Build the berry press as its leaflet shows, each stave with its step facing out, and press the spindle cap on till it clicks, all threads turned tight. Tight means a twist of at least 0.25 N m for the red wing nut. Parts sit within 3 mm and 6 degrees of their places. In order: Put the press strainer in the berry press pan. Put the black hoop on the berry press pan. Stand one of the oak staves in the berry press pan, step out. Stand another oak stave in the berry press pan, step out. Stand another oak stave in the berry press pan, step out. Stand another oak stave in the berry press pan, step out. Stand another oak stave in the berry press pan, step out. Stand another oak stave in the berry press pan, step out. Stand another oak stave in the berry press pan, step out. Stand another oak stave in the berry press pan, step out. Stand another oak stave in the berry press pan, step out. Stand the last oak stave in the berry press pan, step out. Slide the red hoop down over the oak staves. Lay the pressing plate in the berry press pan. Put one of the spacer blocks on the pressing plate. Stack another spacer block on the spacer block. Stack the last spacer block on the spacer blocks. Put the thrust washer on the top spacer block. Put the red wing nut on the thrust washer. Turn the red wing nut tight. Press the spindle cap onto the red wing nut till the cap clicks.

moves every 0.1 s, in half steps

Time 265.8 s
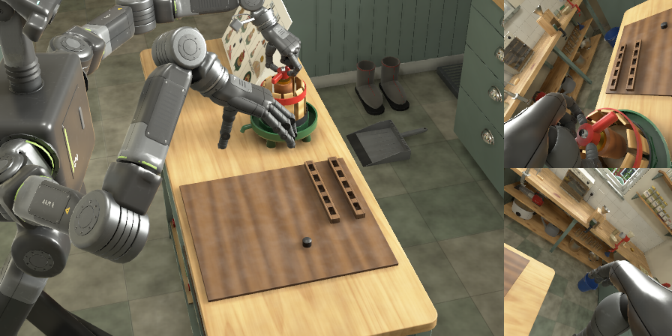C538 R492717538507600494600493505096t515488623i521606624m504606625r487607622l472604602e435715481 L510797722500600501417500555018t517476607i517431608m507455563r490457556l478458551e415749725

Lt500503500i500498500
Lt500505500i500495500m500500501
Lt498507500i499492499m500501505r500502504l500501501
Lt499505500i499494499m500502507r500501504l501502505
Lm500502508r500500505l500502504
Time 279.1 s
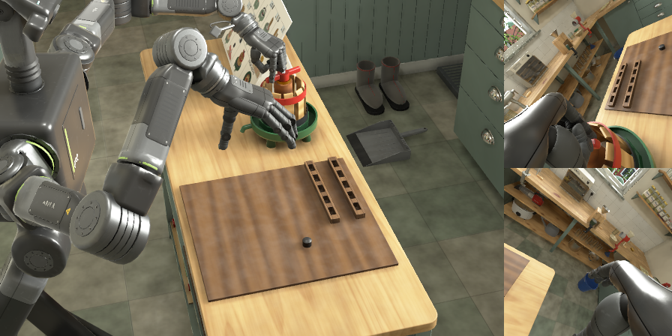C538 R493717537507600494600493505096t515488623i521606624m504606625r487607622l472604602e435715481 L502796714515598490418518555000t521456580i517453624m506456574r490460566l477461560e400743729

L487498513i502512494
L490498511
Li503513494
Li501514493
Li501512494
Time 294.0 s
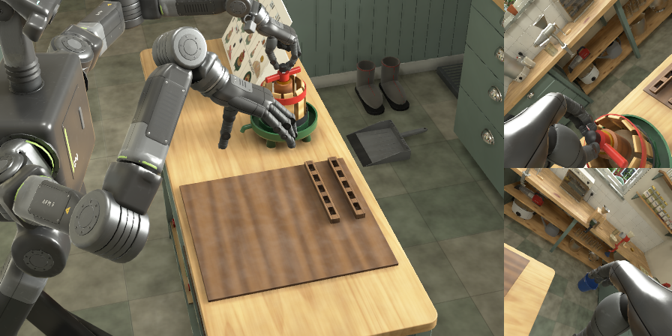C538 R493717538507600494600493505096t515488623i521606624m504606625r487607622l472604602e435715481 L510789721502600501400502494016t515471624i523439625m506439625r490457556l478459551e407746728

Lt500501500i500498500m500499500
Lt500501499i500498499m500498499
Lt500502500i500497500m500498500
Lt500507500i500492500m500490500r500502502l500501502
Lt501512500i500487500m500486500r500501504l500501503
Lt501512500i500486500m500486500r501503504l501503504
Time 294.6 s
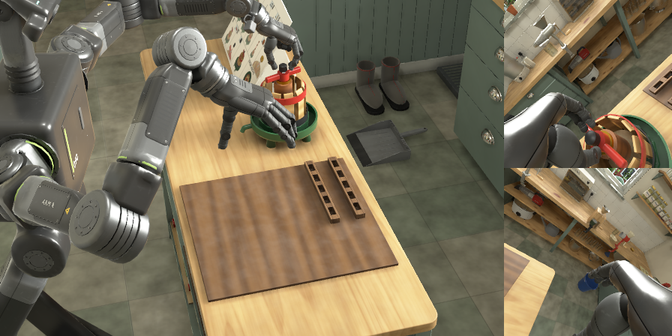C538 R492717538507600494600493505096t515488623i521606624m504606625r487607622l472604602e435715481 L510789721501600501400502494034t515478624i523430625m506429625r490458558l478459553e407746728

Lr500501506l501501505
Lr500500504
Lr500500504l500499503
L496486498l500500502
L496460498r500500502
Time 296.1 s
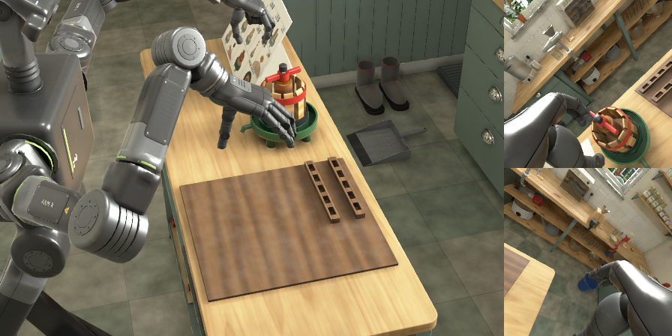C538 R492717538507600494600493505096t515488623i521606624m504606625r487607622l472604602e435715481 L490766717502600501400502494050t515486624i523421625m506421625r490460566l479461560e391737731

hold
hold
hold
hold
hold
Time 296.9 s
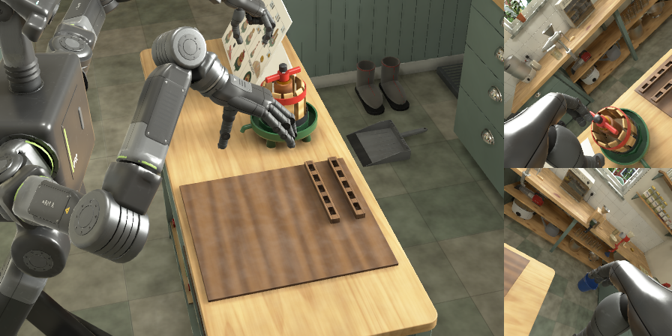C538 R492717538507600494600493505096t515488623i521606624m504606625r487607622l472604602e435715481 L490766717501600501400502494050t515486624i523421625m506421625r490460566l479461560e391737731

done
